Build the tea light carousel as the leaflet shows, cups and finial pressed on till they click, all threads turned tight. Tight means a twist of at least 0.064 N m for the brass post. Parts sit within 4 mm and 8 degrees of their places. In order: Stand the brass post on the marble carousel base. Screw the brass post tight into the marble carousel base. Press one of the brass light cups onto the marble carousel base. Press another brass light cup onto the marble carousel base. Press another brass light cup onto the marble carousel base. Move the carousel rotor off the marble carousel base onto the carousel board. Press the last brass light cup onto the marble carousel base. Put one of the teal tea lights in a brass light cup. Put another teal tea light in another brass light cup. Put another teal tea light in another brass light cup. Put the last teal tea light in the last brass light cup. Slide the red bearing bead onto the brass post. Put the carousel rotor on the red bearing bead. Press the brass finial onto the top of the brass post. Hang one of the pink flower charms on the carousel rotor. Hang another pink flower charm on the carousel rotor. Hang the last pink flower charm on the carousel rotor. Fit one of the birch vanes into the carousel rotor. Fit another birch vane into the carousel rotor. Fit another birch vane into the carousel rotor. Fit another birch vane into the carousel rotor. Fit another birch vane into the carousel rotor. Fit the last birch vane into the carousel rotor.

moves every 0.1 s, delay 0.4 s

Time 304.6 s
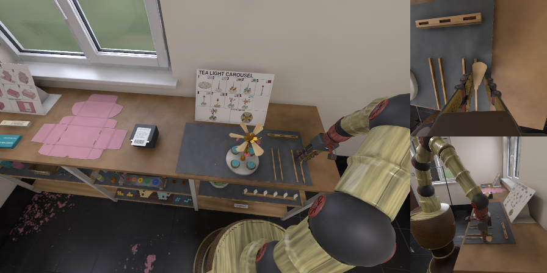C555 R623712361479598501598521494027e591569303

R486486519499500489500
R476493532497499482500
R470498538497499478500
R472499536498499480500
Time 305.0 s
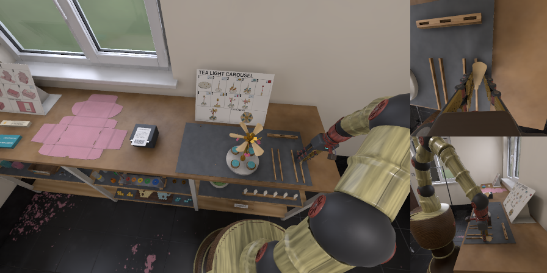C555 R622712360480598501598521493026e590568302

R480501526500500485500
R487504516500500491500
R494507507501500496500
R498507502
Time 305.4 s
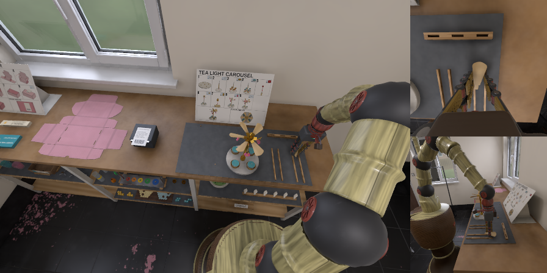C555 R615709371500600498600500494026e579565307

R500504500
hold
hold
hold
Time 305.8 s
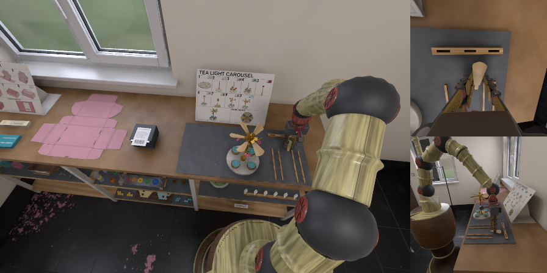C555 R610711379515599498599485494026e572567312

R499499499500500499510
R500499499500500499509
hold
hold
R499498498
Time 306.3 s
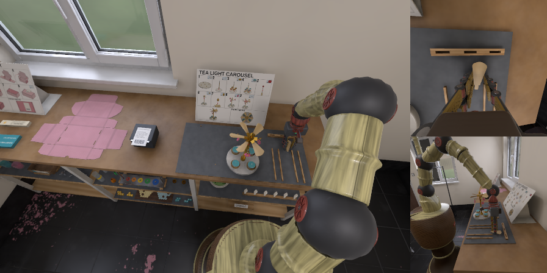C555 R610712379515599498599485494026e572568313

hold
hold
hold
R500495500500500501500
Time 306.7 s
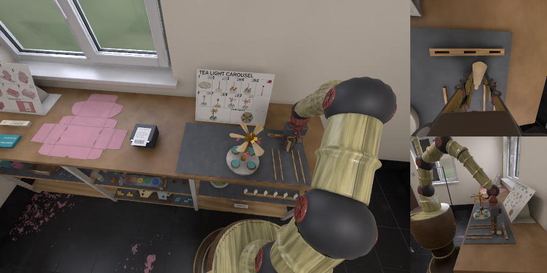C555 R610712379516599498599484494030e571568313

R500489501
R502486507500500505514
R505489515501500510500
R507494519502500512500
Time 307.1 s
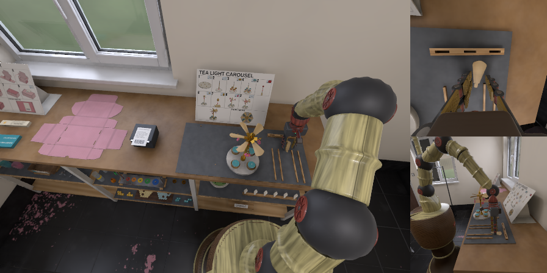C555 R610712379516599498599484494035e571568313

R505498515502500509500
R502498508501499505500
R499497502501500502500
hold
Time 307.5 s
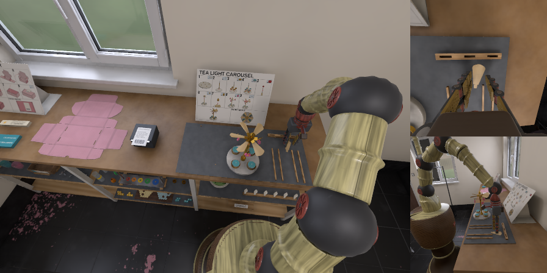C555 R611708384507600499600493494038e574567313

hold
hold
hold
R500504500
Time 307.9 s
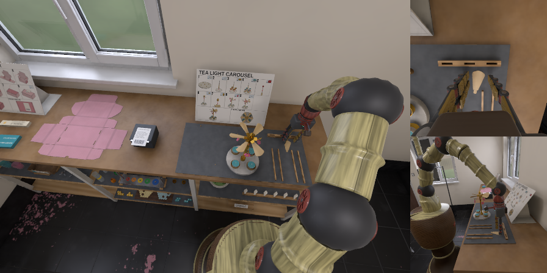C555 R612708387500600500600500494050e577570314

R500508500500501500500
R499511499
R499509500
R499507499
R499504499500500500460
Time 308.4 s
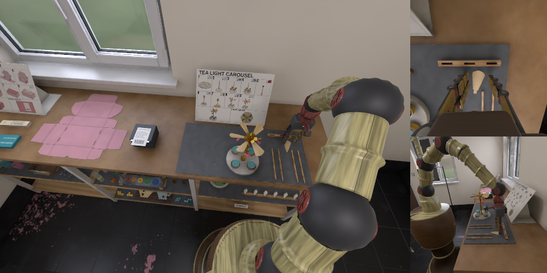C555 R612709387500600500600500494050e577570315

R499501499500500500460
R499501499500500500490
R499501499500500500490
R499502499500500500490
